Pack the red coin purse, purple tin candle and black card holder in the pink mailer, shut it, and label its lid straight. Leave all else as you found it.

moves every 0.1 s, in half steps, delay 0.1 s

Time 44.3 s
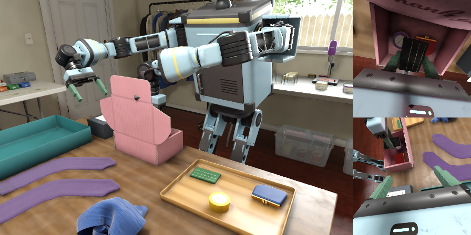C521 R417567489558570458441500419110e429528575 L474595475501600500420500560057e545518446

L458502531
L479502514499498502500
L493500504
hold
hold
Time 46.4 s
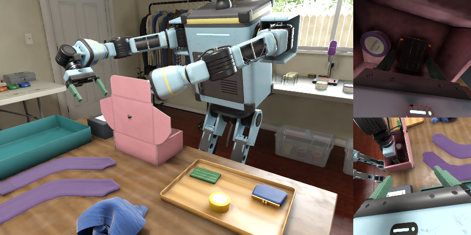C521 R417567489558570458441500419110e429528575 L467614481500600500419500559085e536532458

hold
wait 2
L500496500
L500478500
L500454500
L503430497500502500500
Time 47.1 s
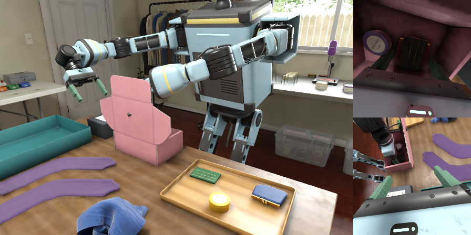C521 R417567489558570458441500419110e429528575 L467611481500600500419500559092e536531458

L507416496500506500500
L519422487500514502500e522446464
L532438480499524504500
L542452471500532506500
L546460468500536506500
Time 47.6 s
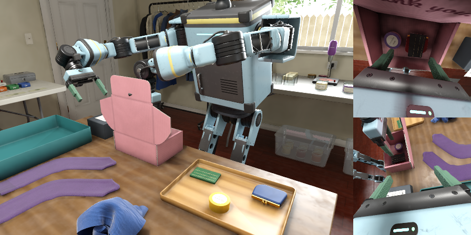C521 R417567489558570458441500419110e429528575 L472592477497600500428498569092e541518449

L549464465498536507500
L549462467498538507500
L549462467500538506500
L549464467499536504500e561472462
L549466467499536504500
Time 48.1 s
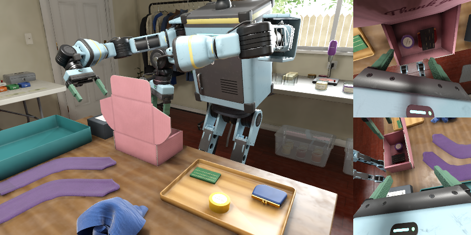C521 R417567489558570458441500419110e429528575 L485582468491600501456495589092e557512436

L548464468498536507500
L549464467498538507500
L549462467500538506500
L549464467500536506500
L545466464498536507500e567484481
